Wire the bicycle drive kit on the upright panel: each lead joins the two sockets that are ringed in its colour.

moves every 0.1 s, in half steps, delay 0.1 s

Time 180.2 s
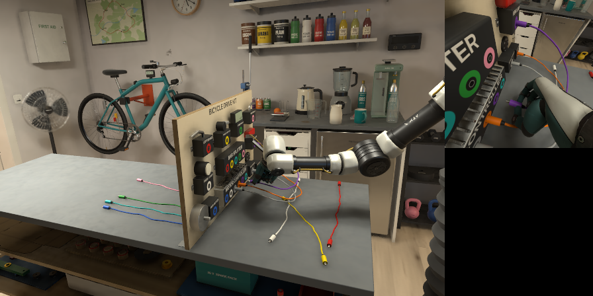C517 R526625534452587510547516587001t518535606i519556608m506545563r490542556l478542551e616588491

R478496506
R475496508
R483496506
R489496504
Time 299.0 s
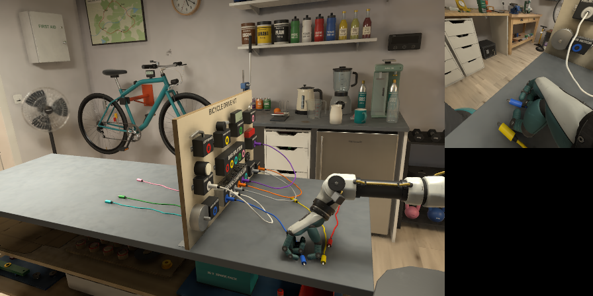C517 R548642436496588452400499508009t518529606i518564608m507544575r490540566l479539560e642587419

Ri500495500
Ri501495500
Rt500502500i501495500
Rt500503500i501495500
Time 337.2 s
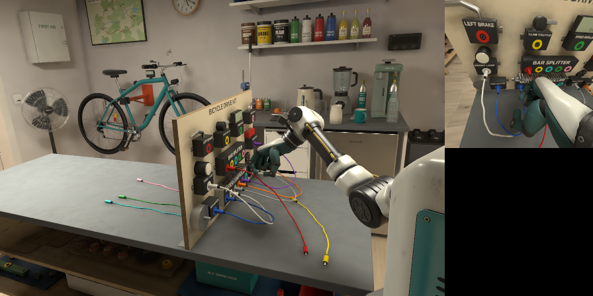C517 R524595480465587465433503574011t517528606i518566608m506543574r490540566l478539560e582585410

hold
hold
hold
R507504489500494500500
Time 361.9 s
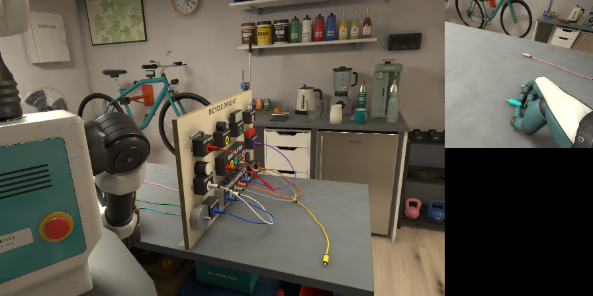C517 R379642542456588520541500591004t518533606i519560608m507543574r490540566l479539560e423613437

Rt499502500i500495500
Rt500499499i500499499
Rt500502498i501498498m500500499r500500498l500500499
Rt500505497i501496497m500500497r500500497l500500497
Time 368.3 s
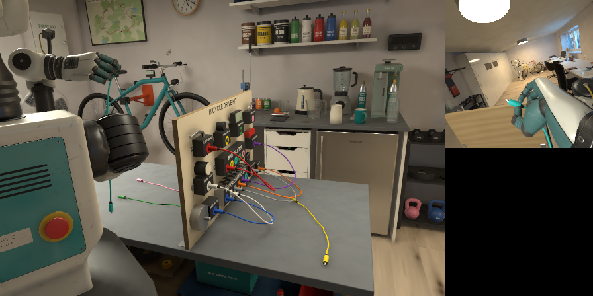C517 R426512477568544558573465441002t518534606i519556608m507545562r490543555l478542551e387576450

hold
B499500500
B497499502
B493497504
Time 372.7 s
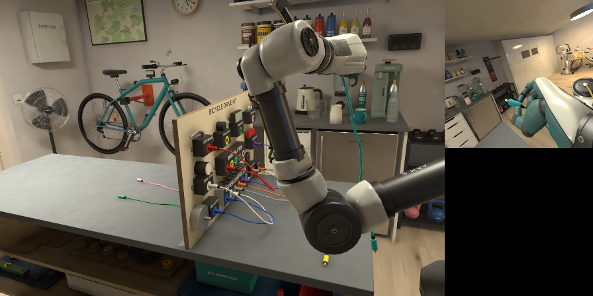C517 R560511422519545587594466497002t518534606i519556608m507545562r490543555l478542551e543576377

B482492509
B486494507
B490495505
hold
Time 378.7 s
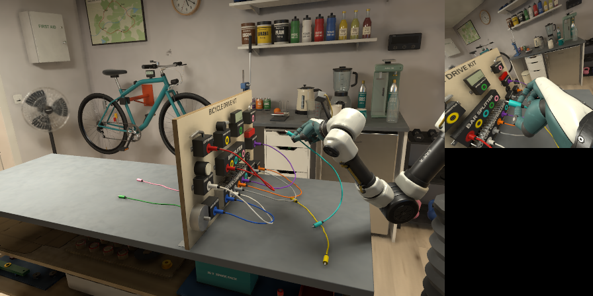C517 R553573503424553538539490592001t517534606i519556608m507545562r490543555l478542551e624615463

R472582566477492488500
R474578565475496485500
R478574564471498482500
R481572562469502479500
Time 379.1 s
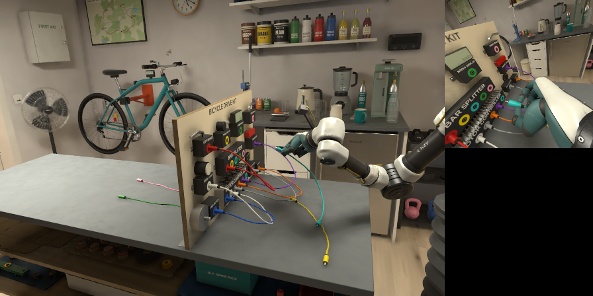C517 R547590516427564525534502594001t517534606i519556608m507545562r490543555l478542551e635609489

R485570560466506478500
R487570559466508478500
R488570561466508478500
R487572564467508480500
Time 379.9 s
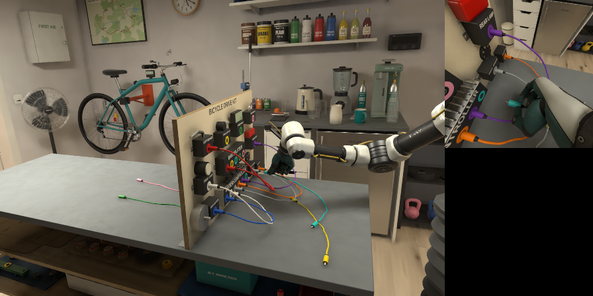C517 R540620540447585499546530584001t517534606i519556608m507545562r490543555l478542551e632593507

R456520512
R465510507
R474506506
R487502505t502509496i502491495
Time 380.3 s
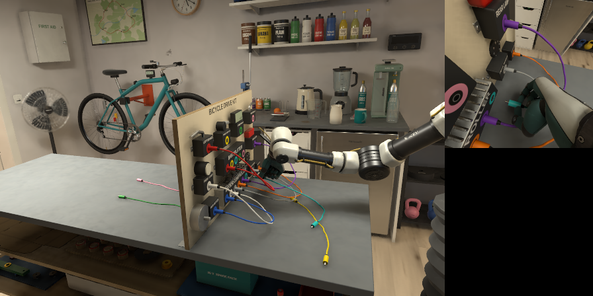C517 R531625543447585498546530584001t517534606i519556608m507545562r490543555l478542551e622596498

Rt502506498i501494497
Rt502505498i501495497
R502494496
hold
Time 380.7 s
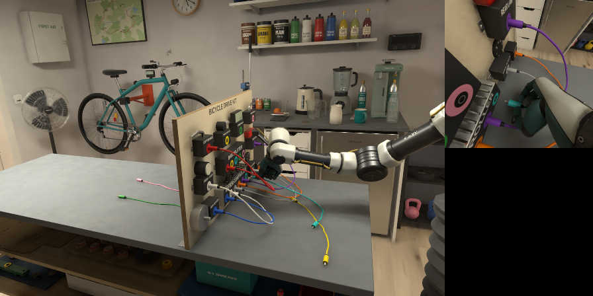C517 R530626544447585499546530584002t518534607i519556608m507545562r490543555l478542551e619596497

hold
hold
R502494499
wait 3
R492496502501504497500
R481496504501506497500
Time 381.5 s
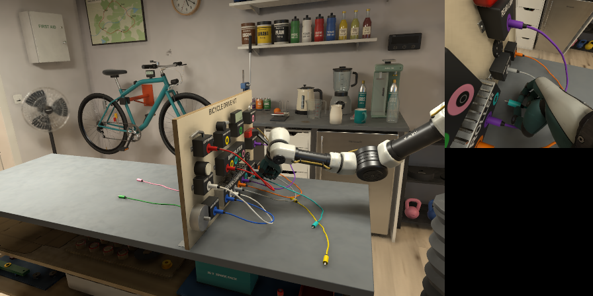C517 R530625544447585499546530584002t518534607i519556608m507545562r490543555l478542551e619596497

R477496504
R483496503
R489496504
R490496503
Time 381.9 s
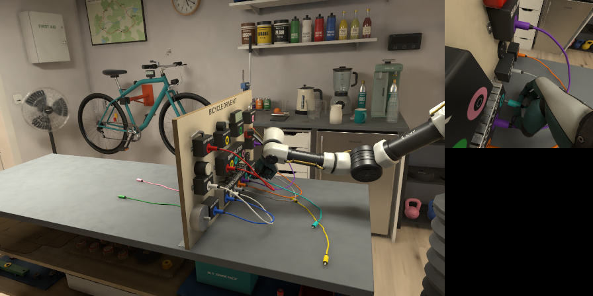C517 R526625545448585500548529583002t518534607i519556608m507545562r490543555l478542551e613594493

R490496503
R489494502
hold
R496494500500500500500t502507497i501494497
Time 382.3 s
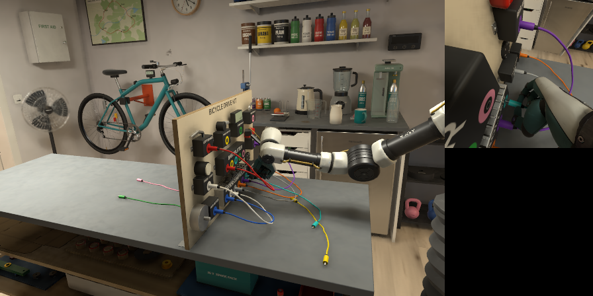C517 R524626546448585500549529582002t518534606i519556608m507545562r490543555l478542551e610592491

Rt502508497i501492496
Rt502509496i501491495
Rt502509495i501490494
R494494501t503516491i503485490m500499501r500499501l500500501
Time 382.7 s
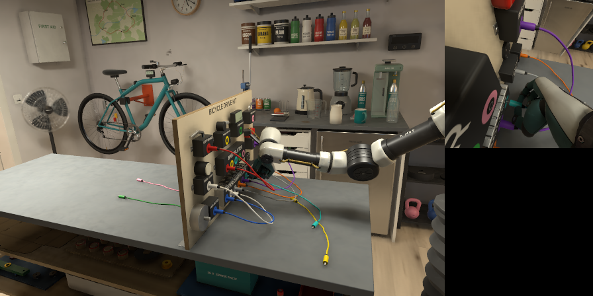C517 R524625546448586500549529582001t517535606i519556608m507545562r490543555l478542551e609592491

R486494504t504522486i505479485
R478492506t505523486i505479484
R475490505i505478484
R475488505i505478483m500501499r499501499
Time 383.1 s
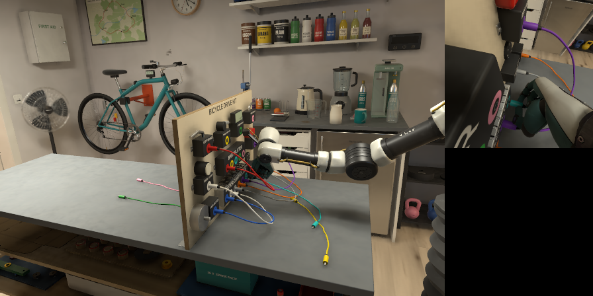C517 R523625547449586500549529582000t516536605i519556608m507544563r490542557l478542551e607591490

Rt505522486l500500499
R489492502
R498494501
R502494499
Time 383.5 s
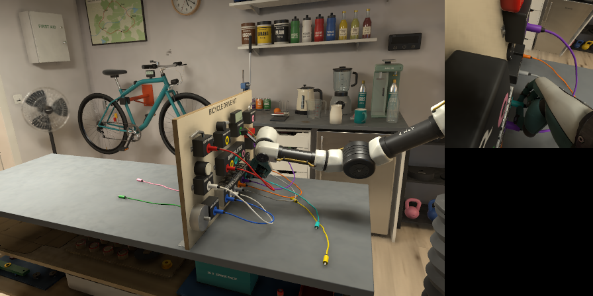C517 R521625547449586500549529582000t514536605i518557608m507545562r490543556l478542551e605589489

R502494499
hold
hold
R501494497t505517490i504482488
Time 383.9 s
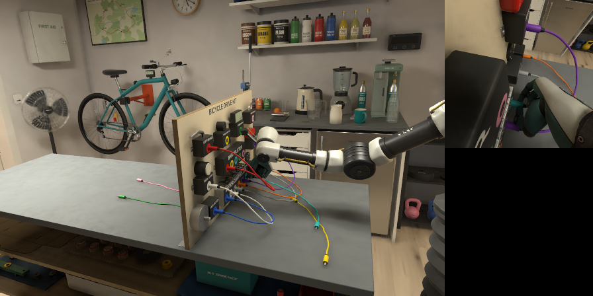C517 R521625547448586500549529582000t515536605i519557608m507545562r490543556l478542551e606590490

R503494498t501506497i501493497
Rt500499500i500501500
Rt500497501i500503500
R502494496t500495501i500505500
R503494498t501493500i499507499m500499505r500498504l501498504
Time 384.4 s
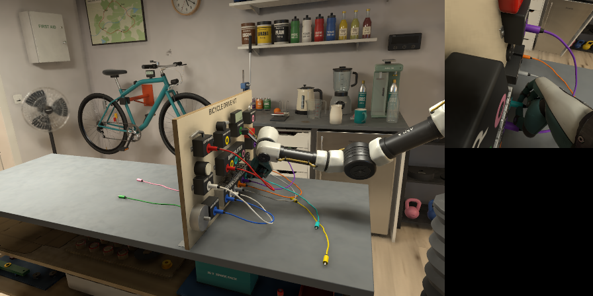C517 R522625547448585500549529582002t515535606i518559609m507545562r490543556l478542551e606590490

R506490499t502495500m500498507r500499503l501499503
R511486498t502499500i499503499m500499508r500498507l501498506
R517476497t502501500m500500506r500499504
R522466498i500499500m499500505r500500504l500500502
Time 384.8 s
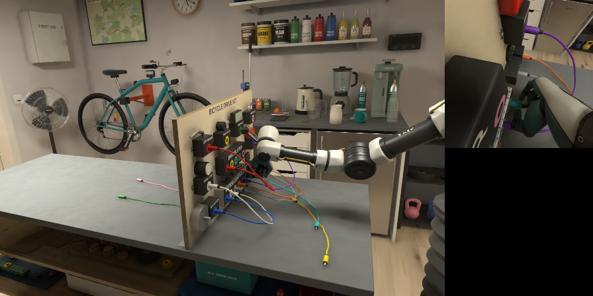C517 R522624547448586500549529582011t516528606i517565608m507544569r490542560l478540554e607590491

R534448498500498500500r500500502l500500502
R544438495500494500500t500498500i500501500r500500502
R547448488500480500500m500500501r500500502l501499503
R542470480499468498500r500500502l501500501
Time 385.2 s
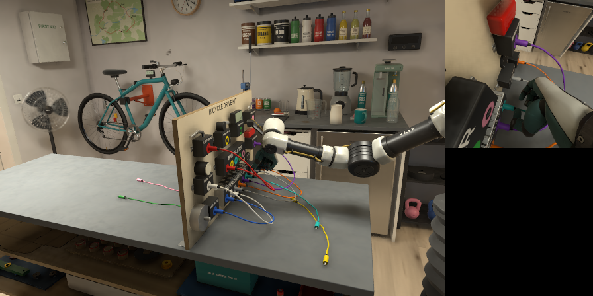C517 R528615547448585500547529583010t517529606i518565608m506543574r490541564l478539558e614591497

R531488477496460498500r500499501l501500501
R520494479495458499500r500499501
R511496484495458499500
R508498486495458499500
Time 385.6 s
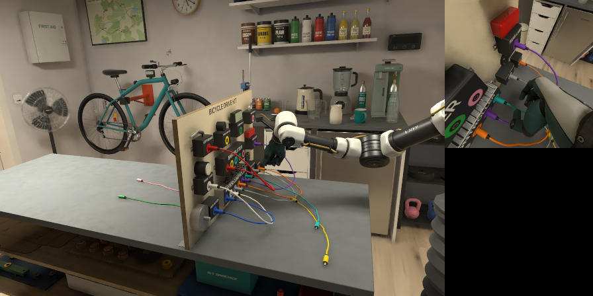C517 R534612543451586486527530592012t517528606i518566608m506543574r490540566l479539559e628588509

R504500488495458499500
R504502488495460499500
R504502488495460499500
R504502488495460499500
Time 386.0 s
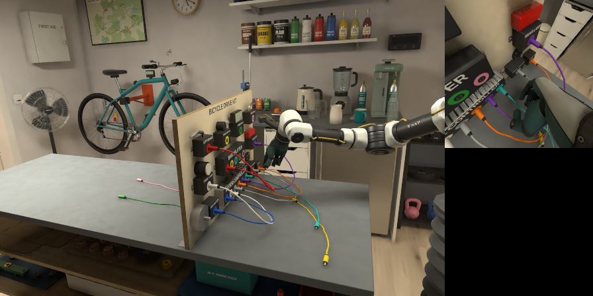C517 R535613540458586470500533594012t517528606i518566608m506543574r490540566l479539559e635580517

R504500488496458500500
R504500488497458502500
R507502489495460503500
R507502489495460503500
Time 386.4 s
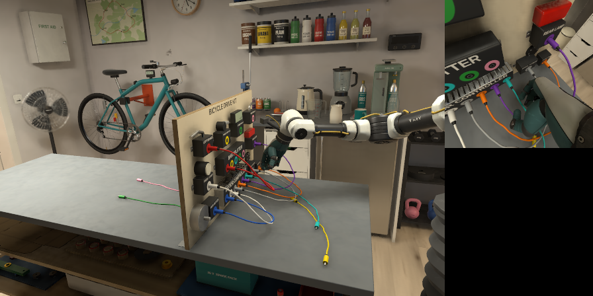C517 R536614537468584457474536590012t517528606i518566608m506543574r490540566l479539559e640572522

R509500488495460503500
R509500488496460505500
R508500490497460507500
R508498490498460508500
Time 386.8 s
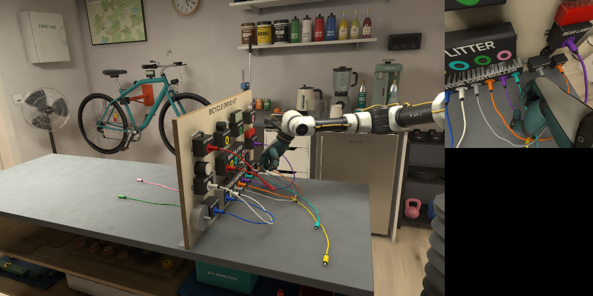C517 R538615535480582447450538578012t517528606i518566608m506543574r490540566l479539559e642565525

R508498490497460511500
R511498491498462513500
R511498491499462514500
R511498491500462516500
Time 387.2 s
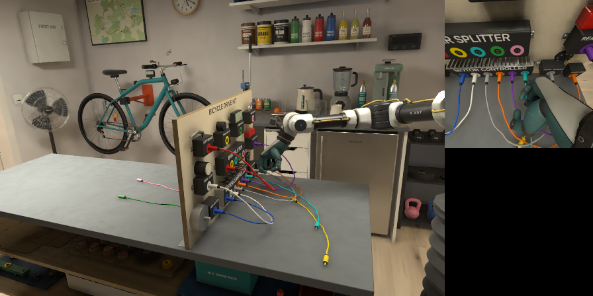C517 R540615533489580441429535561012t517528606i518566608m506543574r490540566l479539559e642561526

R511500491500462516500
R514500492500464516500
R517502490500464519500
R517502490501464521500
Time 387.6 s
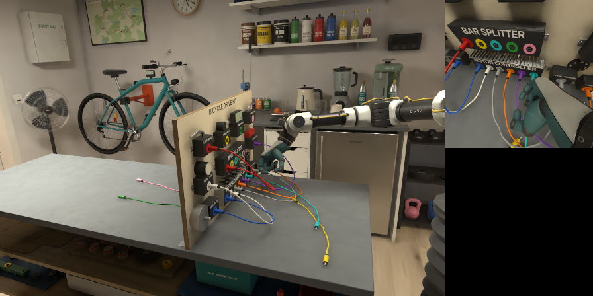C517 R542616532496579439412527540012t517528606i518566608m506543574r490540566l479539559e642560526

R519502489501464521500
R522500489501464521500
R524502490501466521500
R524502490502468522500
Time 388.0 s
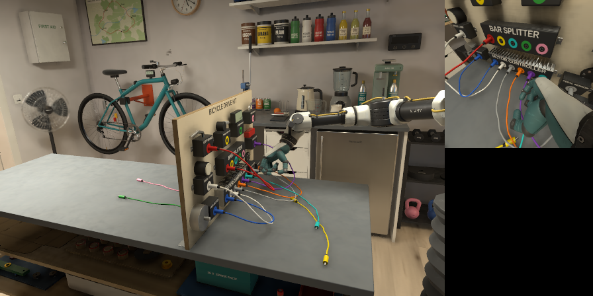C517 R545617531500579439403514518012t517528606i518566608m506543574r490540566l479539559e642560527

R522500489500472519500
R521498492500476516500
R516498492500482512500
R513498495501488509500
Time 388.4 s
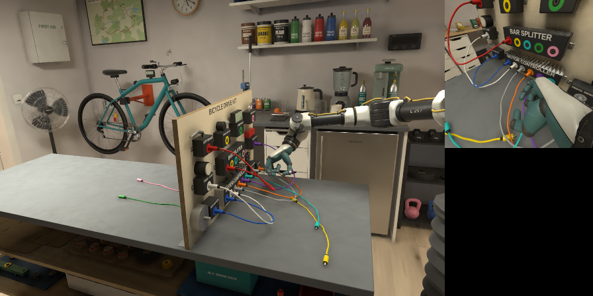C517 R549618529501579439400501498012t517528606i518566608m506543574r490540566l479539559e642560526

R509498495501494506500
hold
hold
hold
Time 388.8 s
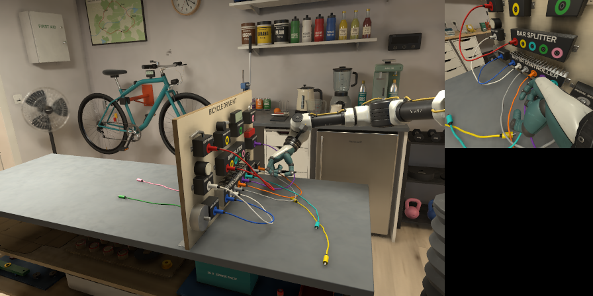C517 R550618529501580440400496493012t517528606i518566608m506543574r490540566l479539559e643560527

hold
B503505496
B507515489
R501494495500500500500 B513527480
B518537473
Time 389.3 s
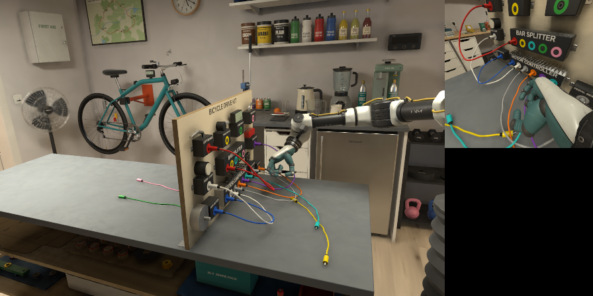C517 R551619529500579439400496494012t517528606i518566608m506543574r490540566l479539559e643560525

B523545467
B526552462
R502498499 B530558457
B532562454
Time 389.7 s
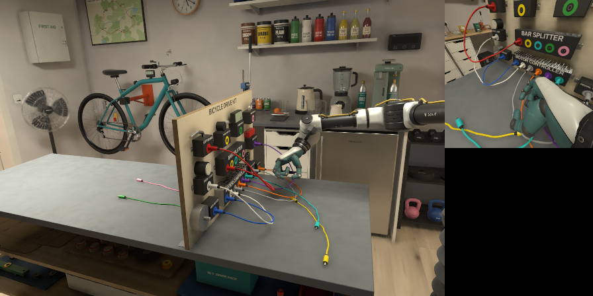C517 R556618520495580440400496503012t517528606i518566608m506543574r490540566l479539559e647559508

B533563453
B532562454
B530558456
B528554459
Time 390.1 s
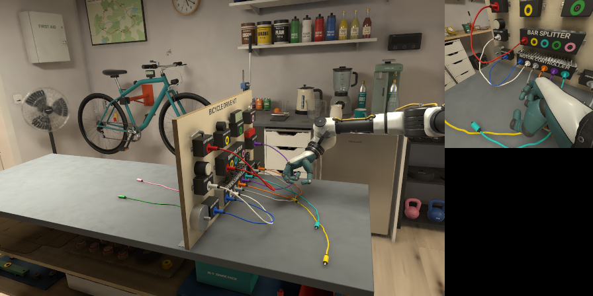C517 R561617507487580441401496516012t517528606i518566608m506543574r490540566l479539559e650560484

B524547465
B520539471
B515529478
B509519486
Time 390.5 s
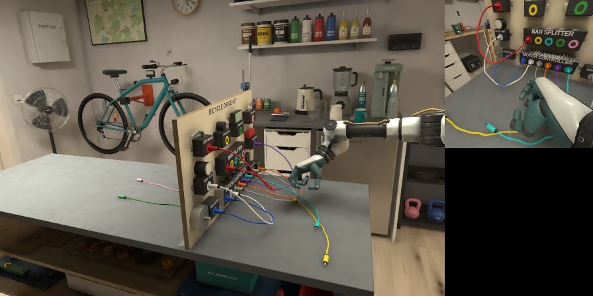C517 R564618496481580442404496526012t517528606i518566608m506543574r490540566l479539559e650561464

B504508494
B505505495
B512507489
B522514480
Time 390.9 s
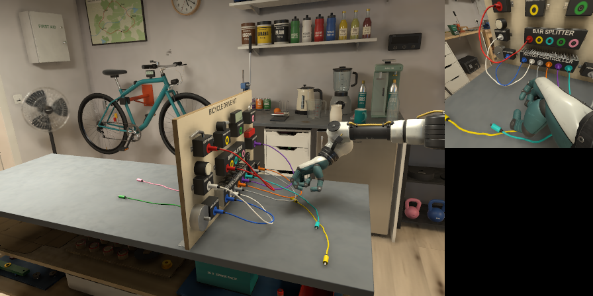C517 R565618494479579443404496529012t517528606i518566608m506543574r490540566l479539559e650561459

B531521473
B539526467
B545530462
B549532457
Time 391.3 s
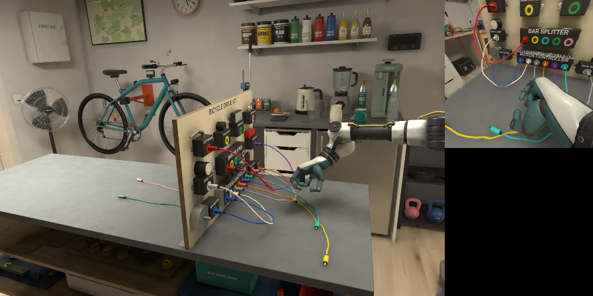C517 R563618494475579444407496535012t517528606i518566608m506543574r490540566l479539559e646560453

B551533455
R502498499 B551532455
B550532456
B546530460
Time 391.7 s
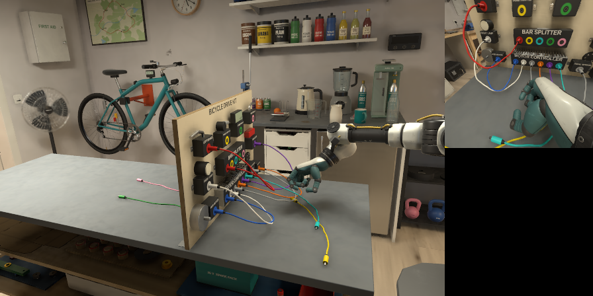C517 R560618494469579448412496547012t517528606i518566608m506543574r490540566l479539559e637560443

B541527465
B534522470
B526517476
B517511484
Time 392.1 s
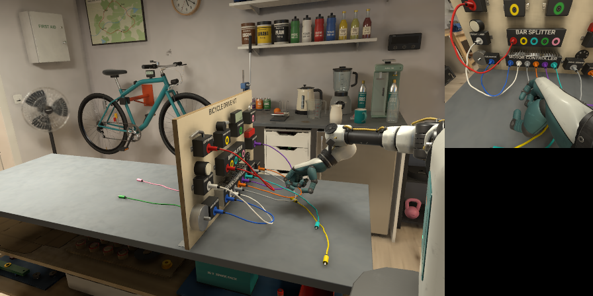C517 R557618494464580451417496556012t517528606i518566608m506543574r490540566l479539559e628560435

B508505493
hold
hold
hold
